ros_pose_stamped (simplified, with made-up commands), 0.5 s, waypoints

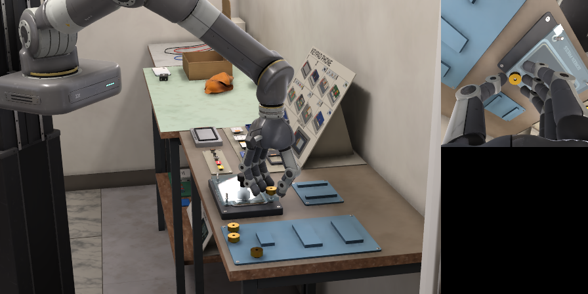R 608 135 862, 0 0 -100, -99 15 0, 30, tips 0 -28 176, 30 25 178, 0 26 178, -30 25 178. Camera 1349 -1352 1523, -48 81 -32, 86 50 -2
pose: {position: {x: 0.6083, y: 0.1350, z: 0.8618}, orientation: {x: 0.652, y: -0.758, z: 0.000, w: 0.000}}
gripper: {position: 0.0302}
thumb: {thumb_x: 0.0000, thumb_y: -0.0279, thumb_z: 0.1756}
index: {index_x: 0.0303, index_y: 0.0247, index_z: 0.1778}
middle: {middle_x: 0.0000, middle_y: 0.0257, middle_z: 0.1782}
ring: {ring_x: -0.0303, ring_y: 0.0251, ring_z: 0.1782}

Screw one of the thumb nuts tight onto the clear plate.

pose: {position: {x: 0.6074, y: 0.1364, z: 0.8609}, orientation: {x: 0.947, y: -0.321, z: 0.001, w: 0.001}}
thumb: {thumb_x: 0.0000, thumb_y: -0.0280, thumb_z: 0.1755}
index: {index_x: 0.0303, index_y: 0.0241, index_z: 0.1777}
middle: {middle_x: 0.0000, middle_y: 0.0258, middle_z: 0.1774}
ring: {ring_x: -0.0303, ring_y: 0.0250, ring_z: 0.1783}
